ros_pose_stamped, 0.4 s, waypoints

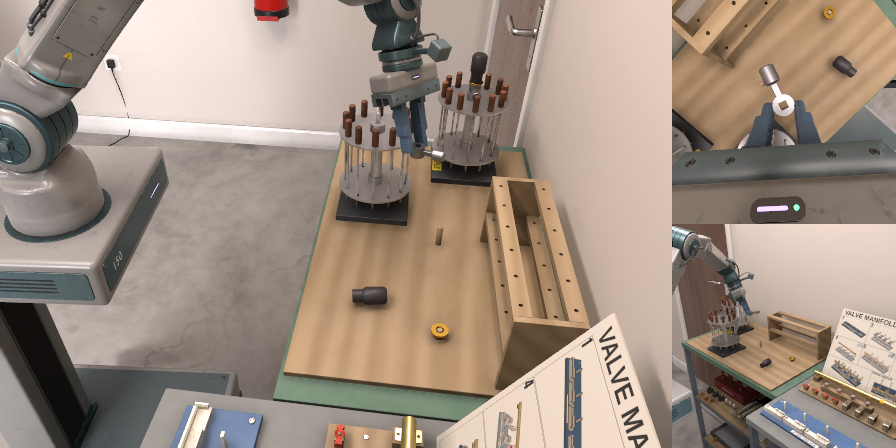R 644 90 223, 21 -29 -94, -72 -69 6, 23. Camera 554 -733 691, -4 79 -61, 100 5 0
pose: {position: {x: 0.6439, y: 0.0903, z: 0.2229}, orientation: {x: 0.907, y: -0.380, z: 0.153, w: 0.095}}
gripper: {position: 0.0232}

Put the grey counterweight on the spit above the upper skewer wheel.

pose: {position: {x: 0.6256, y: 0.1384, z: 0.2433}, orientation: {x: 0.804, y: -0.568, z: 0.134, w: 0.116}}
gripper: {position: 0.0000}
